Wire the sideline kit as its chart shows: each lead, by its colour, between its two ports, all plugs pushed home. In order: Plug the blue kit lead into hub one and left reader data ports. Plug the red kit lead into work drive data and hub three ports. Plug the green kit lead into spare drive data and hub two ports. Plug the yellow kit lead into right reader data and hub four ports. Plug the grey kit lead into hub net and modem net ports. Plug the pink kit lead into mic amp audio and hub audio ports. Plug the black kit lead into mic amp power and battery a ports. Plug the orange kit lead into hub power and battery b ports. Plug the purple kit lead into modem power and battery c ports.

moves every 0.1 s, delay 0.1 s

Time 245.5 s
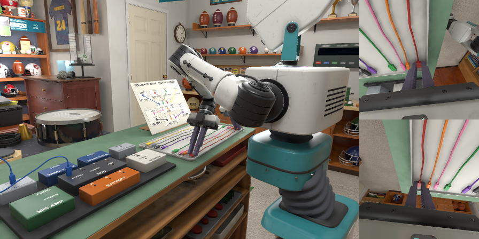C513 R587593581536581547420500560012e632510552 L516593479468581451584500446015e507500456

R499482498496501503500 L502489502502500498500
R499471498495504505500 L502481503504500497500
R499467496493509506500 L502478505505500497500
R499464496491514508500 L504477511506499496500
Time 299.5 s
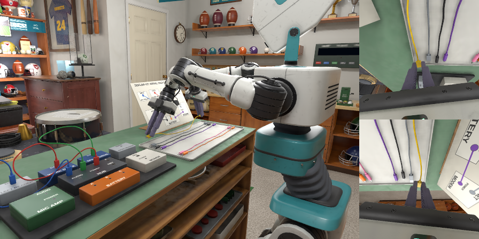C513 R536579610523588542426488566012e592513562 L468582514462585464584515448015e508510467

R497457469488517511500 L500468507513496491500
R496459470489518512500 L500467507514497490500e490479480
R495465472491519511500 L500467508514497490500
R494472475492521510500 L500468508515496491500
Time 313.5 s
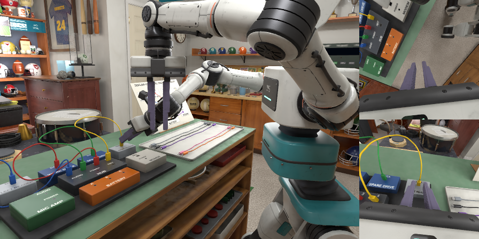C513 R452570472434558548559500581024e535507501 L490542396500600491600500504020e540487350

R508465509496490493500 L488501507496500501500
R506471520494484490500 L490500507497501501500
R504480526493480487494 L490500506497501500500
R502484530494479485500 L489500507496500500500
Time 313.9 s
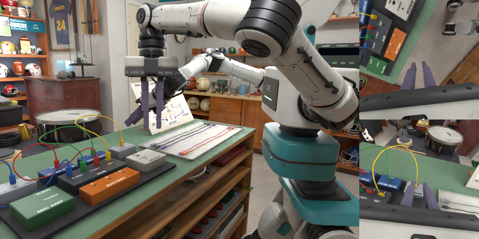C513 R455558476434566535547499589024e538498516 L485542399500599487600501503020e538486355

R501485530495478484500 L489500507496500501500
R502485530496478484500 L490500506497500501500
R502484530497479485500 L490500505497500500500
R502484530499478484500 L489500506496501500500
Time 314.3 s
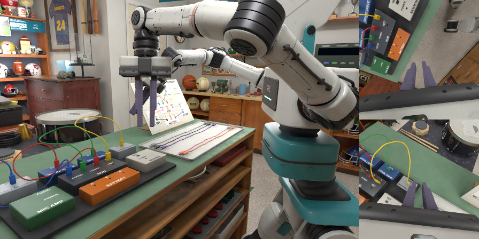C513 R456550490446584507512499599018e545497541 L480542402500598481600501503020e533486364

R502485530500478484500 L490501506496501501500e495497517
R502487526501480486500 L491501505497500501500e497497515
R502489520502484489500 L492500504498500501500
R501494511501491494500
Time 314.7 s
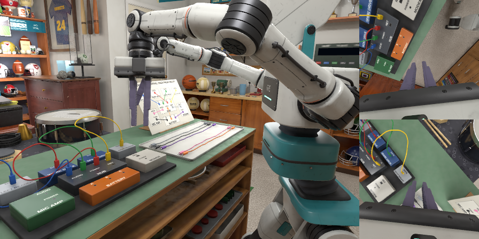C513 R457544502464593494484500599018e545498542 L476542404499597476600501502020e532485369

R500498504501497498500 L499500501
L500499500500500500500
hold
L500500500
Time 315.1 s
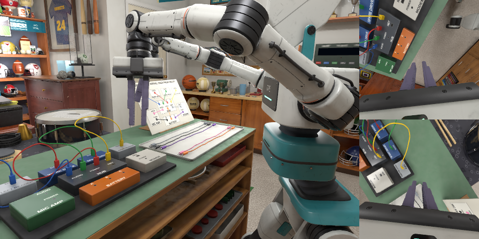C513 R457542504470595492476500597018e544498539 L475542405499597475600502502020e531485371

B500500499
B500500493
B501500481
R500500501 L500500501 B502500467
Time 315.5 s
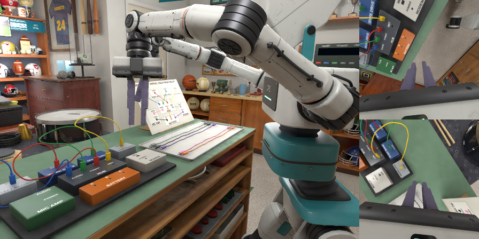C513 R458542508469595494479500598018e546498541 L474542408498597475600502500020e529485373

R500501502 B502500455
L500500502 B503500444
R501500501 B503500436
R501500501 L500500501 B503500430
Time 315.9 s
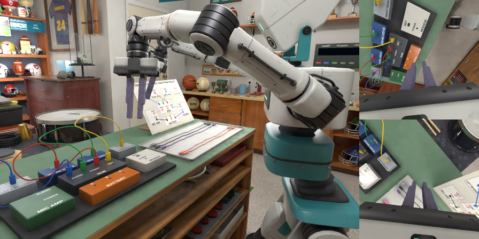C513 R467542529469595498492500600018e556498548 L469542428495597476599502486020e521485384

R501500501 L500500501 B503499426
B504499425
B504500428
B503500433
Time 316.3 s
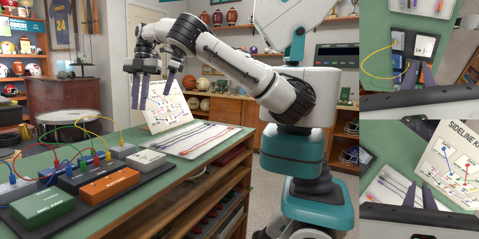C513 R488543561469595505514500599018e578498559 L467542462490597477593501464020e507485407

B503500439
B502500448
R499500500 B502500460
L499500499 B501500473
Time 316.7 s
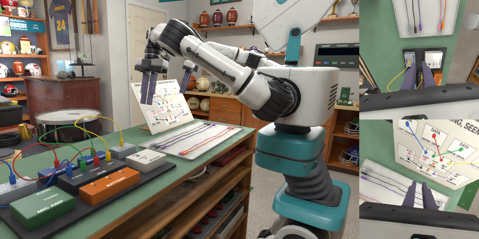C513 R508543582470595510531500595018e598498564 L470542488486597479586501449020e500485428

R499500498 L499500498 B501500486
R499500498 L499500498
R499500499
R499500500
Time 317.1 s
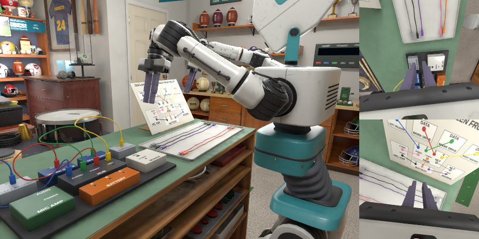C513 R512543585471595511535500594018e604498565 L471542492485597480584502446020e499485433

L500500500
hold
hold
R501501501500499499500 L500501500
R505507504499494496500 L501507503499500501500
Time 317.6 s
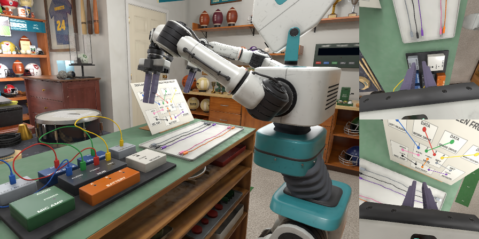C513 R512543585471595511535500594018e603498565 L471542492485597480584502446020e499485433

R511513507497488492500 L501513506497500502500
R521519506496483488500 L501518508496500503500
R529521502497481486500 L502521509496500504500
R533522501499480485500 L502522509495500504500
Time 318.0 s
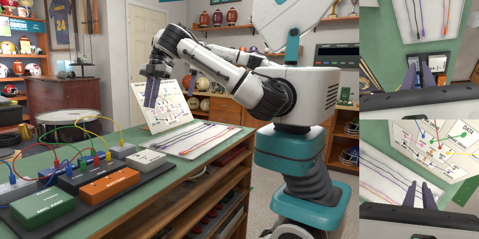C513 R519549587483598503515500599018e600501564 L472548495482595476584502446020e499487437

R533522502499480485500 L502522509495500504500
R530522504500480485500 L502522510496500503500
R527522506502479485500 L502522510496500503500
R524522508503479485500 L502522509495500504500
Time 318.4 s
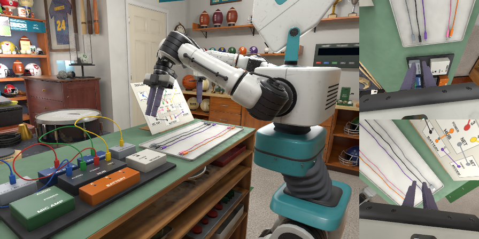C513 R534560589507600502480499598018e600505565 L472559499477592468584502445020e501492447

R521522511504480485500 L502522509495500504500
R517522515505480485500 L501522510496500504500
R514522517506480486500 L501522510496500504500
R510522520507480487500 L502522509496500504500
